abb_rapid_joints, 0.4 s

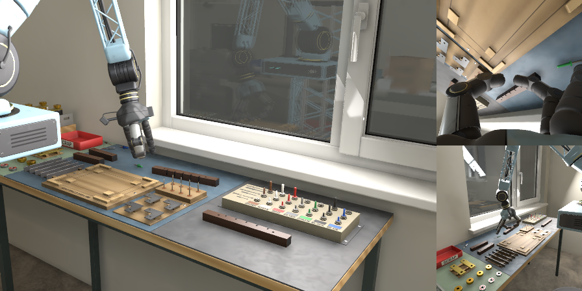R joints -16 40 -6 123 -30 30 -2, 561 3 74, -8 -34 -94, 75 60 -28, 15, tips 0 -20 158, 30 125 157, 0 18 160, -30 125 157. Torso joints 513. Camera -449 -945 509, 80 53 -27, 55 -83 2
MoveAbsJ [-15.9,39.8,-6.4,122.7,-30.1,29.6,-2.1], vmax, fine, tool0;
g_MoveTo 14.8;
Set_thumb [0.0,-20.2,158.0];
Set_index [30.3,124.6,157.0];
Set_middle [0.0,17.9,160.3];
Set_ring [-30.3,124.8,156.9];
Set_torso [513.2];

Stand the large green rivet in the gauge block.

MoveAbsJ [-12.9,39.3,-3.4,122.2,-30.3,31.5,-8.2], vmax, fine, tool0;
Set_thumb [0.0,-20.1,158.0];
Set_index [30.3,124.9,156.6];
Set_middle [0.0,18.4,160.2];
Set_ring [-30.3,124.9,157.0];
